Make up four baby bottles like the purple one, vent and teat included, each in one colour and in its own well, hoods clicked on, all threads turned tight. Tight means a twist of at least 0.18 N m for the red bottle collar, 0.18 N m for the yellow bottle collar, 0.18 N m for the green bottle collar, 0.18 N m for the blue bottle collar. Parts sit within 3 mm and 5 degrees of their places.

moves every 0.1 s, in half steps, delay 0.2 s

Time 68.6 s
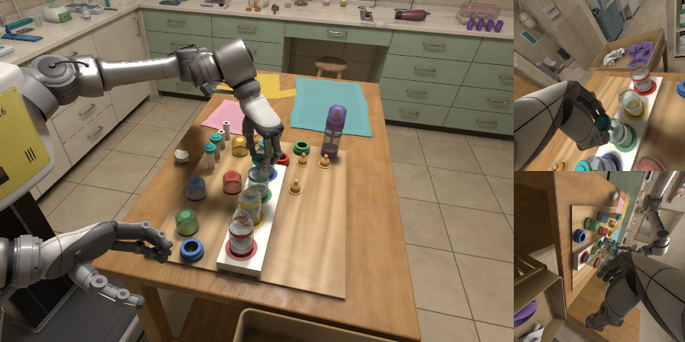C540 R460611321588542479515516598078t511504634i525598636m506598635r489599631e346580251 L505618408500600500431500573032t514474634i525427635m506427635r489454561e452598501

Lt500484496
Lt500484496
Lt500484496
L496500501t500484496
L494502502t500484496
L494504502t500484496
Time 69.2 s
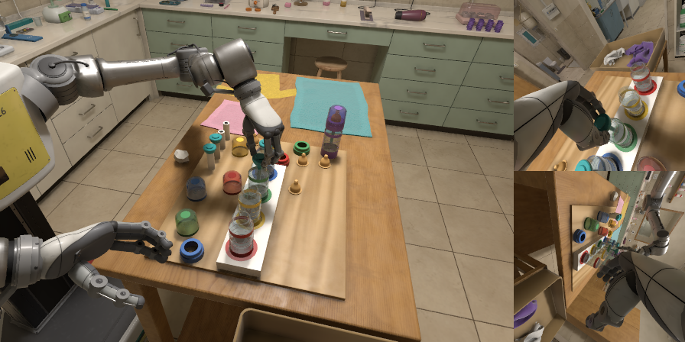C540 R460611321588542479515516598078t511504634i525598636m506598635r489599631e346580251 L505618408500600500431500573032t514474634i525427635m506427635r489454561e452598502

L496508501t500484496
L497514500t500484496
L497518500t500484496
L497514500t499484496
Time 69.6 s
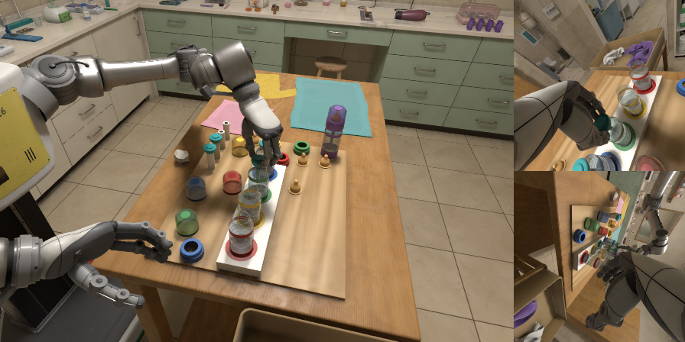C540 R460611321588542479515516598078t511504634i525598636m506598635r489599631e346580251 L505621408500600500431500572032t514474634i525427635m506427635r489454561e451599502

Lt499484496
Lt499484496
Lt499484496
Lt499484496
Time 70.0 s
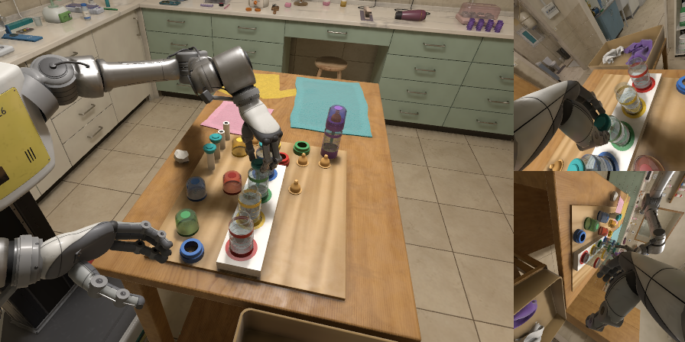C540 R460611321588542479515516598078t511504634i525598636m506598635r489599631e346580251 L504622408500600500431500573032t514474634i525427635m506427635r489454561e451600502

Lt499492499i500504500m500504499
L498498501500502500500t500499500i500501500m500501500
Lt500501500i500499500m500499500
hold
L498500501500498500500t500500499i500498500m500499500
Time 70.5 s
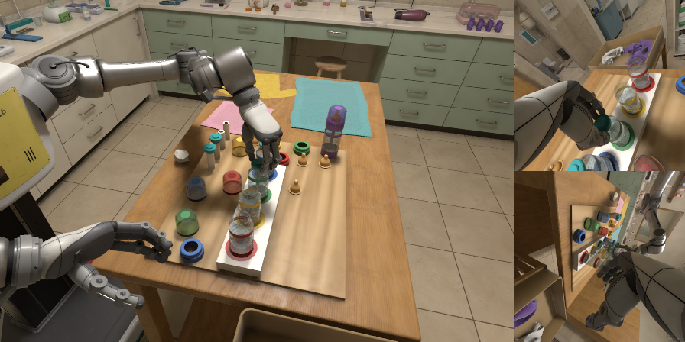C540 R460611321588542479515516598078t511504634i525598636m506598635r489599631e346580251 L505622408500600500432500573035t514477634i526426635m506426635r489454561e451600502

Lt500501500m500499500
L497488500t499504500i500495500m500494500
L497470500t499508500i500491500m500488500r500502505
L494448505t498510500i500488500m500487500r500501506
L491430511r500501506
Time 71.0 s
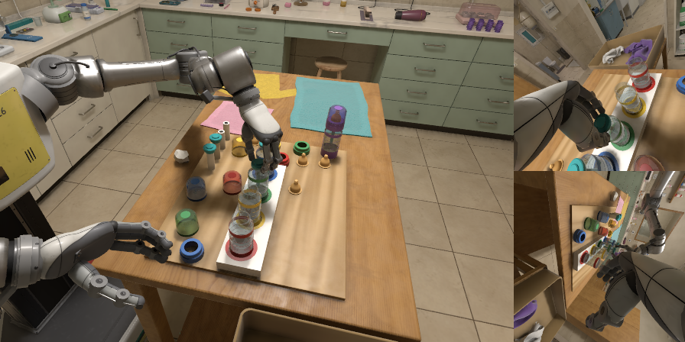C540 R461611321588542479515516598078t511504634i525598636m506598635r489599631e346580251 L505621408500600500431500573040t514479634i526422635m506422635r489454561e451599502

L478436532t499504500i500495500r500501506
L458466562
L444496582r500501503
L441512588r500500502
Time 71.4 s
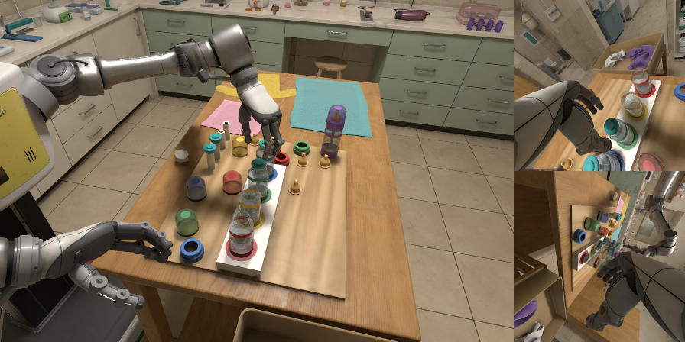C540 R461612321588542480515516598078t511504634i525598636m506598635r489599631e346580251 L500609415500600501431500572060t512487634i526412635m506411635r489456570e448593508

L442522586r500500501
L443528584
L443532584
L443534584
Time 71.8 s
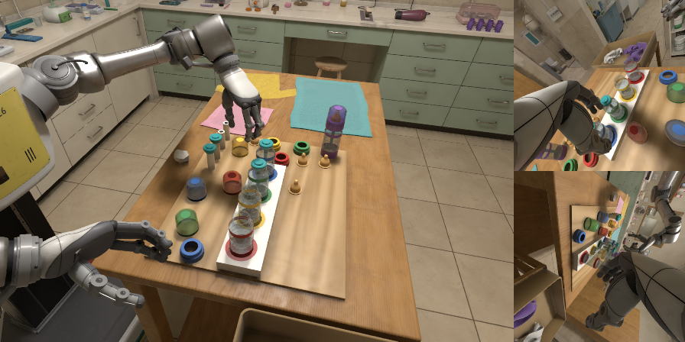C540 R460611321588542480515516598078t511504634i525598636m506598635r489599631e346580251 L490612431501600500431501573060t512488634i526412635m506411635r489456571e432589527

L443534584
L443534581
L453536564
L470540539
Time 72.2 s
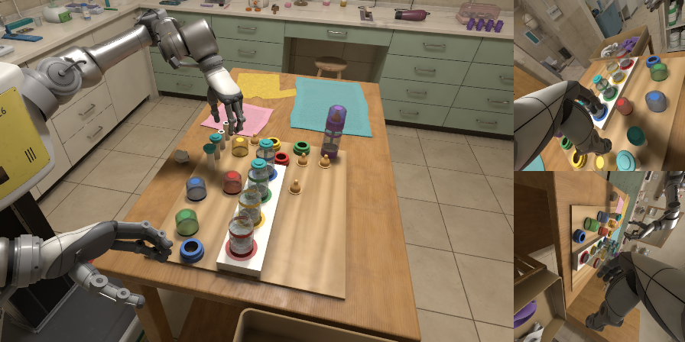C540 R461611321588542480515516598078t511504634i525598636m506598635r489599631e346580251 L478620448501600500431500573060t512488634i526412635m506411635r489456571e406571541

L487532519
L495516507
hold
hold
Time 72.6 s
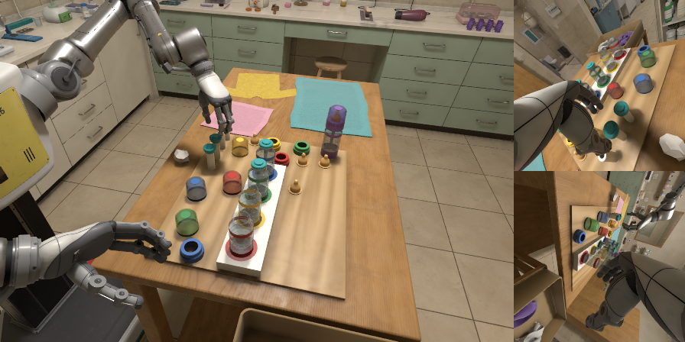C540 R461612321588542479515516598078t511504634i525598636m506598635r489599631e346580251 L473627456500600500431500573060t512488634i526412635m506411635r489456571e398559540

hold
L497498500
hold
L499500498
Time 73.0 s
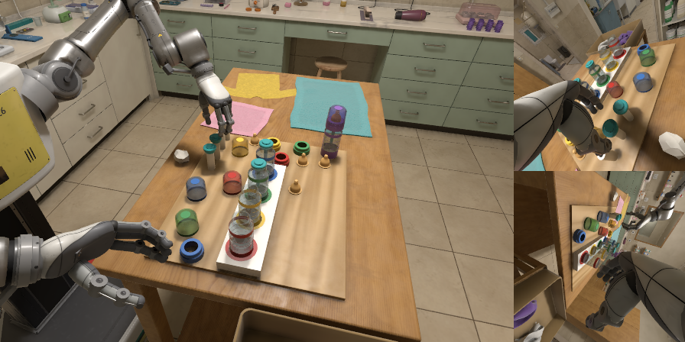C540 R460611321588542479515516598078t511504634i525598636m506598635r489599631e346580251 L472627456500600500431500573060t512488634i526412635m506411635r489456571e398559540

hold
hold
hold
L498512501t501496500i500504500m500504500
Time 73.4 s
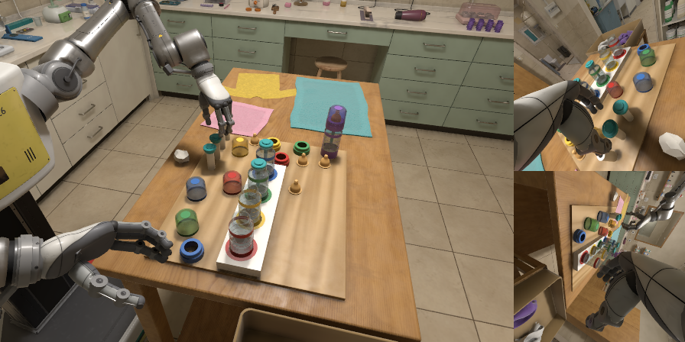C540 R461611321588542479515516598078t511504634i525598636m506598635r489599631e346580251 L473627456500600500431500573060t512488634i526412635m506411635r489456571e398559540

L497526503t501495500i500505500m500505500
L497532503t501495500i500505500m500505500
L498528501t501496500i500505500m500505500
L497522500t501496500i500505500m500505500
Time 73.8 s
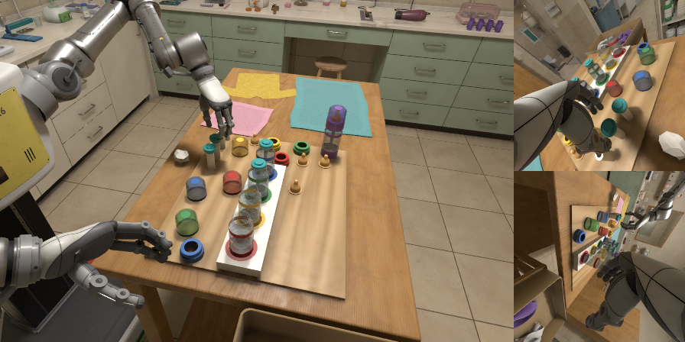C540 R460611321588542479515516598078t511504634i525598636m506598635r489599631e346580251 L473631456500600501431500573053t513484634i526415635m506415635r489456571e399562540

L497516500i500505500m500505500
Lt501497500i500505500m500505500
Lt501496500i500505500m500505500
Li500505500m500505500
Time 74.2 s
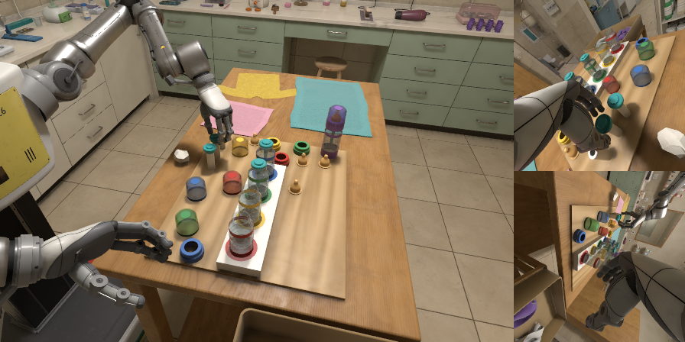C540 R461611321588542479515516598078t511504634i525598636m506598635r489599631e346580251 L473636456500600500431500573043t514480634i526421635m506421635r489456571e401564541

Lt501496500i500505500m500505500
Li500505500m500505500
Lt500501500i500499500m501505500
Lt500497500i500501500m500501500
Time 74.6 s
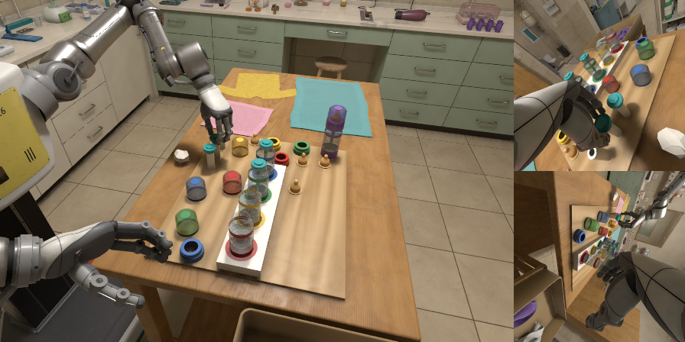C540 R460611321588542479515516598078t511504634i525598636m506598635r489599631e346580251 L473636456500600500431500573035t514477634i526426636m506427636r489456571e401564541

L496494501t501490498i499504499m500503498r500500498
L496470501t501485498i499507499m500504498r500500497
L497442500t501489498i499505499r500500497
L497414500t501489498i499506498m500505498r500500497
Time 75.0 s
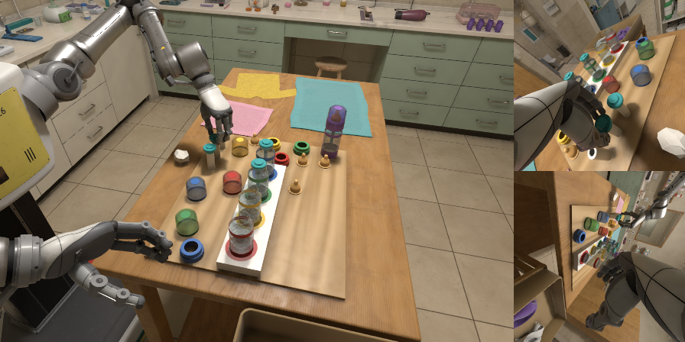C540 R461611321588542479515516598078t511504634i525598636m506598635r489599631e346580251 L472635456500600500431500573033t514476634i526427636m507428635r489456570e400562540

L499398496t501489498r500500497
L508400475500502500500t501488498i499507498m499506498r500500497
L518414447498504501500t501486497m500506498r500500497e597628506
L531442426498506501500t501484496i499508498m500507497r500499497e642656478
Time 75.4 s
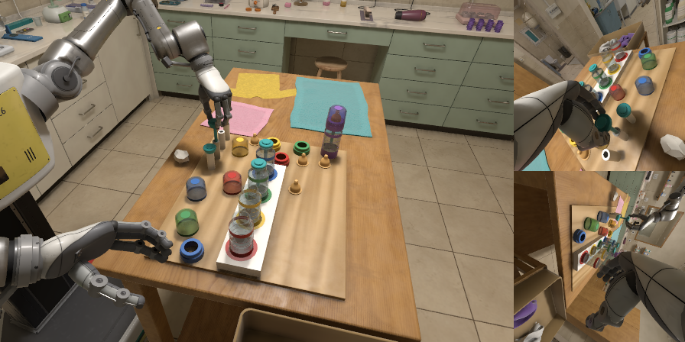C540 R460611321588542479515516598078t511504634i525598636m506598635r489599631e346580251 L473616455501600500431500573032t514476634i526427635m507428635r489456566e399560540

L538464406500506500500t501483496r500499497e655628438
L538474394502506499500t501484496r500499497e644584410
L534476392502508499500t501484496
L532476393500508500500t501484496r500499498
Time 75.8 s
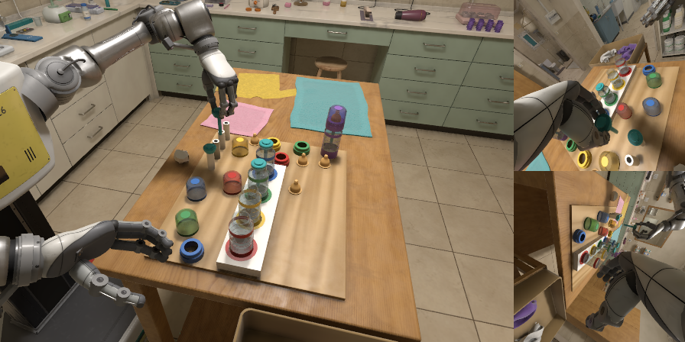C540 R461612321588543479515516598078t511504634i525598636m506598635r489599631e347580251 L481605436500600500435500576032t514475634i526427635m507428635r489455562e428585530

L535478396500508500500t501484497
L536480398500508497500t501484497r499498499
L539482398499508498500t501484497
L538480396499506498500t501484496
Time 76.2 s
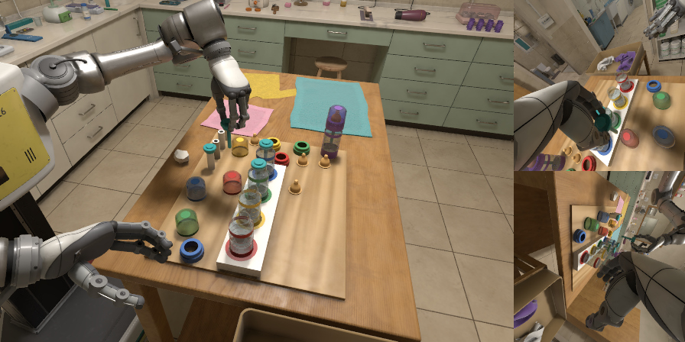C540 R460611321588542479515516598078t511504634i525598636m506598635r489599631e346580251 L488601416499600501439499579032t514475634i526427635m507428635r489454560e448589508

L537484399499506498500t501484496
L534500408497506497500t501484496
L529526420497506497500t501484496
L518564453t501484496
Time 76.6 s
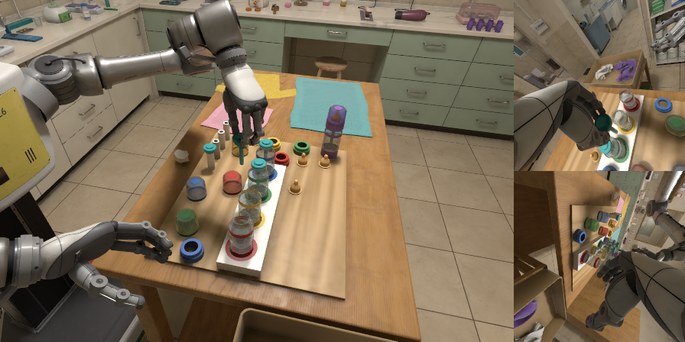C540 R461611321588542479515516598078t511504634i525598636m506598635r489599631e346580251 L496597394499600501443498582032t514475634i526427635m507428635r488453560e458589486

L507592486t501484496
L501590504t501484496
L498566507t501484496
L497534503t501484496
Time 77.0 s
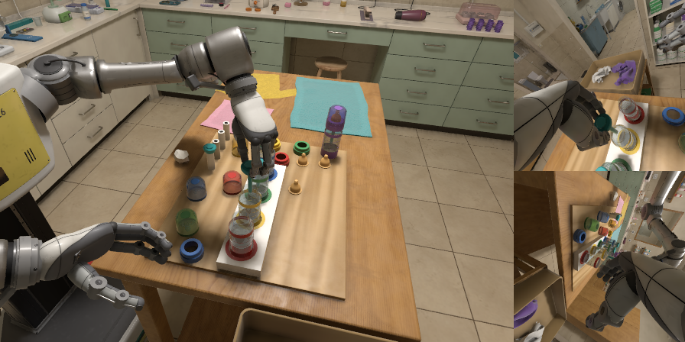C540 R460611321588542479515516598078t511504634i525598636m506598635r489599631e346580251 L499612385500600501445499583032t514475634i526427635m507428635r488453560e459598483

Lt501484496
L498500501t501484496
Lt501484496
Lt501484496m499507498
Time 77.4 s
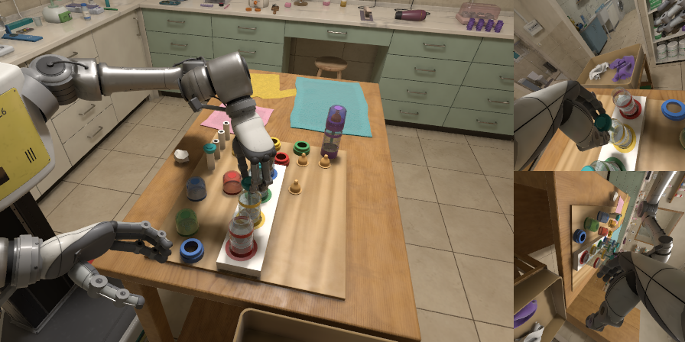C540 R460611321588542479515516598078t511504634i525598636m506598635r489599631e346580251 L499618385500600500445500583032t514475634i526427635m507428635r488453560e459601484

Lt501484496
Lt501484496
L498496504t501484497
Lt501484497
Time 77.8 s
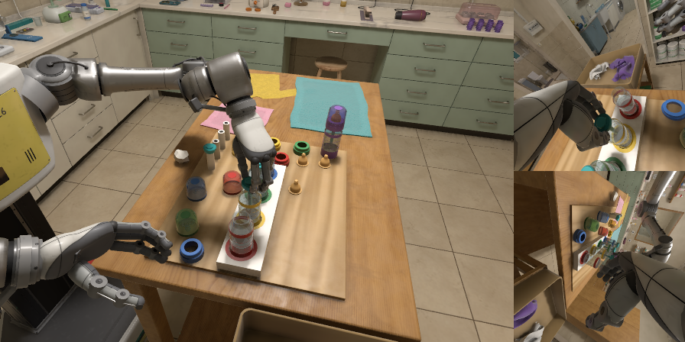C540 R460611321588542479515516598078t511504634i525598636m506598635r489599631e346580251 L500618385500600500445500583031t514475634i526427635m506428635r488453560e459601484

Lt501484497
Lt501484496
Lt500484496
L498500501t500484496
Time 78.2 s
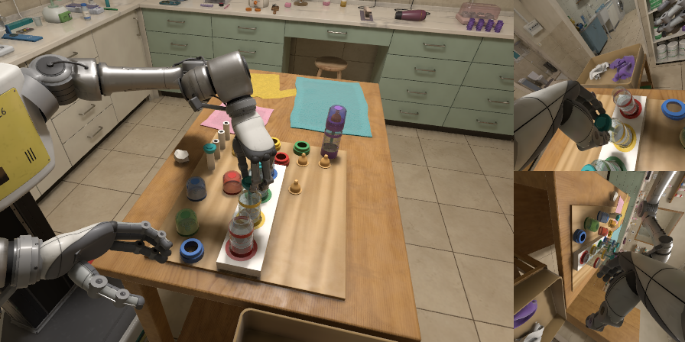C540 R460611321588542479515516598078t511504634i525598636m506598635r489599631e346580251 L500618386500600500445500583032t514475634i526427635m506428635r488453560e459601484

L498502501t500484496
L498508501t500484496
L498512501t500484496
L498514501t500484496
L497516503t500484496
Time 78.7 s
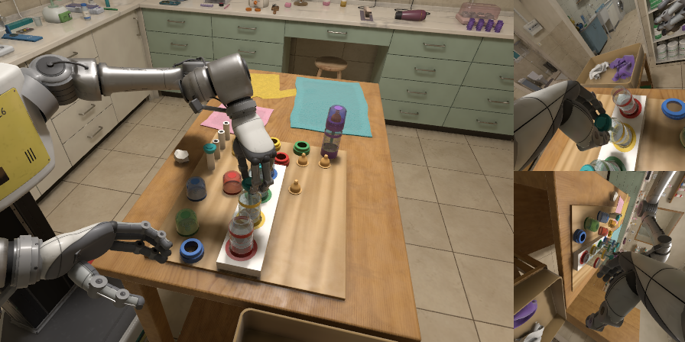C540 R460611321588542479515516598078t511504634i525598636m506598635r489599631e346580251 L500620386500600500445500583031t514475634i526427635m506428635r488453560e458602485

L497514503t500484496
Lt500484496
Lt500484496
Lt500484496
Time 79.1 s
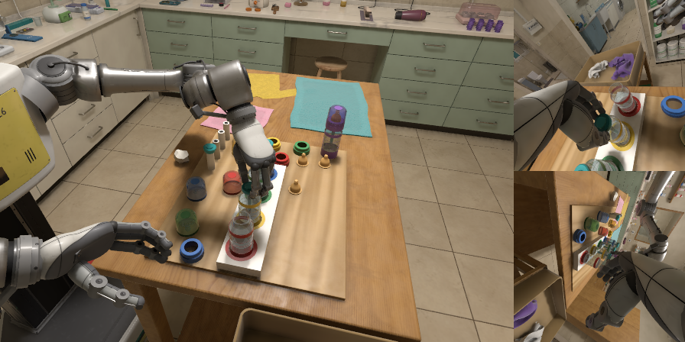C540 R460611321588542479515516598078t511504634i525598636m506598635r489599631e346580251 L500623386500600500445500583031t514475634i526427635m506428635r488453560e458604485

Lt500484496
Lt500492498i500504499m500504499
L498498501500502500500t500500501i500501500m500501500
Lt500501500i500499500m500499500
L498498501500500500500
Lt500500499i500498500m500498500
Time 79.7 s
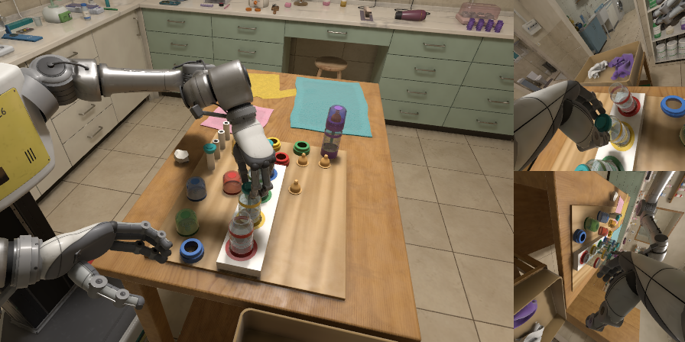C540 R460611321588542479515516598078t511504634i525598636m506598635r489599631e346580251 L500622386500600500445500584035t514477634i526426635m506427635r488453560e458604485

hold
L498488501t499504500i500495500m500495500
L498468501t499508500i500491500m500490500r500502505
L494446508t498510500i500488500m500487500r501503507
L489430520i500490500m501489500r501502506
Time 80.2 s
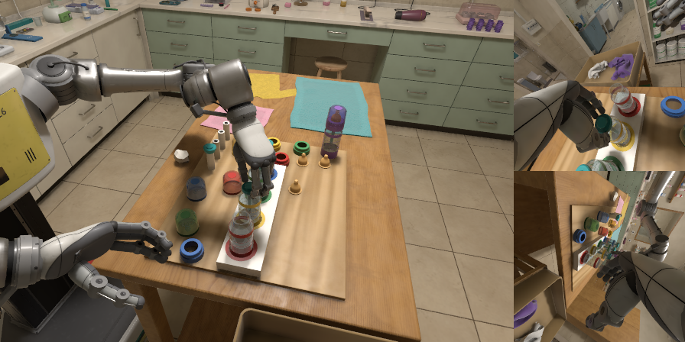C540 R461611321588542479515516598078t511504634i525598636m506598635r489599631e346580251 L500620386500600500445500584043t514480634i526421635m506422635r488453561e458602485

L475438545500504500500r500501506
L459468575500506500500t500501500r500501505
L449498594500508500500
L447516601500508500500e450500598
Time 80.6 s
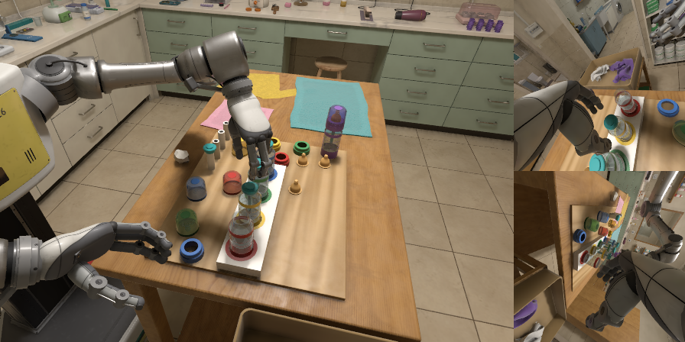C540 R460611321588542480515516598078t511504634i525598636m506598635r489599631e346580251 L495609395500600500447500585061t512488634i526411635m507411635r489456569e456596492

L447526598501510502500e441498601
L447530595501510502500
L447532595500508503500
L447532595500508503500
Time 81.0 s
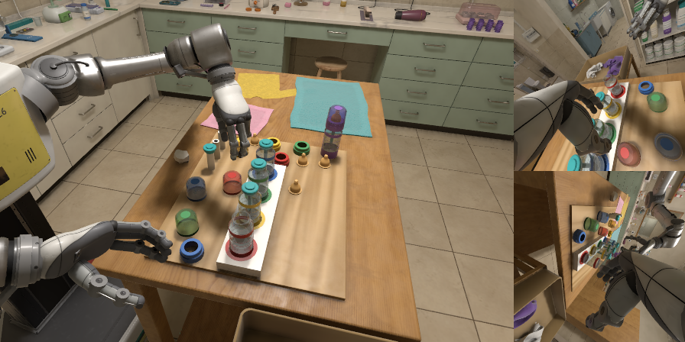C540 R460611321588542480515516598078t511504634i525598636m506598635r489599631e346580251 L484613415501600500453501588061t512487634i526411635m507411635r489457571e443596514

L449532597501508502500
L449532597501508502500
L454536579501508502500
L469542550
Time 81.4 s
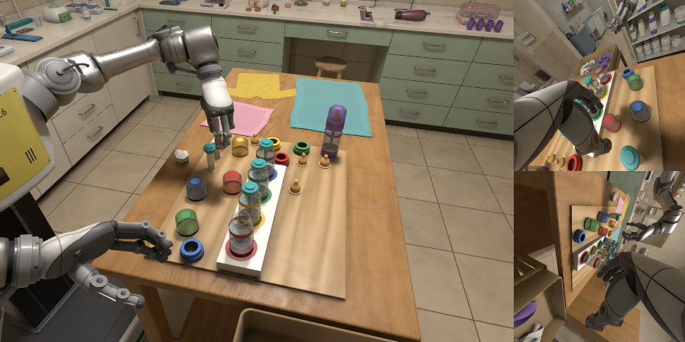C540 R460611321588542480515516598078t511504634i525598636m506598635r489599631e346580251 L473620436501600500458501591061t512487634i526411635m507411635r489457571e422589534

L484536524
L495518510
L498504501
hold
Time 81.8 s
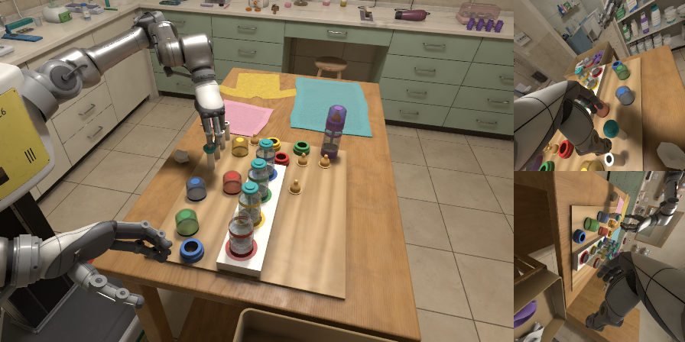C540 R461612321588542479515516598078t511504634i525598636m506598635r489599631e346580251 L470627443500600500460500592061t512487634i526411635m507411635r489457571e413584540

hold
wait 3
L496498498
hold
hold
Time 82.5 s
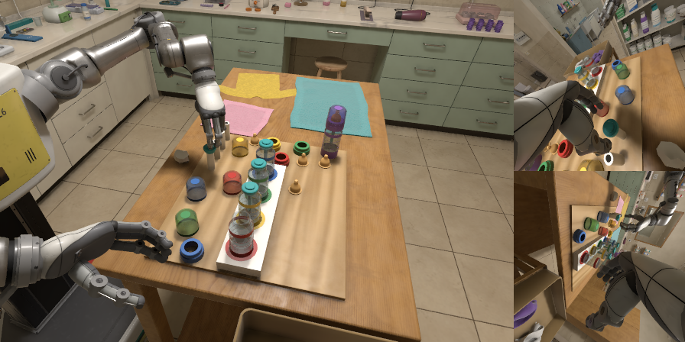C540 R461611321588542479515516598078t511504634i525598636m506598635r489599631e346580251 L470627442500600500460500591061t512487634i526411635m507411635r489457571e413584540

hold
L498514501t501496500i500504500m500504500
L498526501t501494500i500505500m500505500
L498532501i500505500m500505500
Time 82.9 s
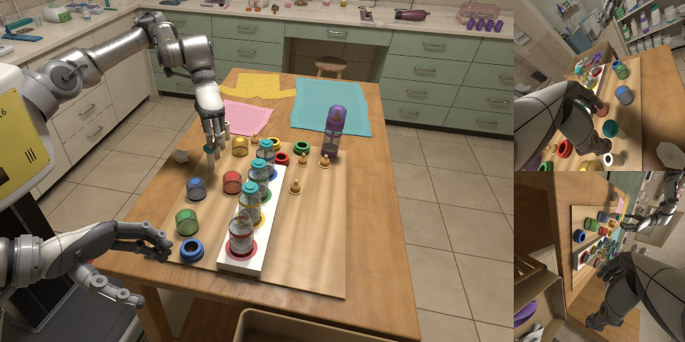C540 R460611321588542479515516598078t511504634i525598636m506598635r489599631e346580251 L469628442500600500460500591060t512487634i526411635m507411635r489457571e413585540

L497528500500502500500t501496501i500505500m500505500
L497522500t501497501i500505500m500505500
L497514500500500500500t501497500i500505500m500505500
L497508500t501496500i500505500m500505500
